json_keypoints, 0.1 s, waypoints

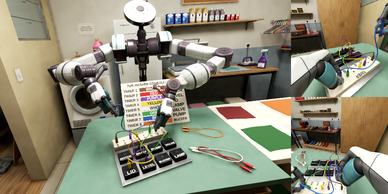R 731 -219 210, 0 51 -86, 100 -1 -1, 0, tips 22 45 153, 24 72 155, 9 56 79. L 683 -7 70, 3 -47 -88, -100 0 -4, 0, tips 23 -44 153, 24 -71 154, 9 -56 79. Base. Camera 1442 -127 536, -93 8 -35, 11 99 -7
{"right": {"points": [731.1, -280.1, 313.5, 720.7, -219.4, 210.1, 740.7, -219.5, 209.9], "thumb": [21.6, 45.2, 152.7], "index": [24.1, 72.0, 154.5], "middle": [8.9, 55.8, 78.8]}, "left": {"points": [679.6, 49.3, 175.6, 673.3, -7.1, 69.4, 693.3, -7.2, 70.2], "thumb": [22.9, -43.6, 153.0], "index": [24.3, -70.5, 154.5], "middle": [9.0, -55.8, 78.9]}, "base": [0.0, 0.0, 0.000]}

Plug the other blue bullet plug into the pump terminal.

{"right": {"points": [731.1, -280.9, 313.1, 720.5, -220.0, 209.8, 741.0, -220.1, 209.6], "thumb": [24.6, 64.0, 146.1], "index": [27.2, 52.9, 147.4], "middle": [8.9, 55.9, 78.9]}, "left": {"points": [680.1, 49.8, 163.8, 673.3, -7.2, 57.9, 693.3, -7.3, 58.6], "thumb": [24.9, -62.6, 147.0], "index": [27.3, -51.7, 147.3], "middle": [9.0, -55.9, 78.9]}}
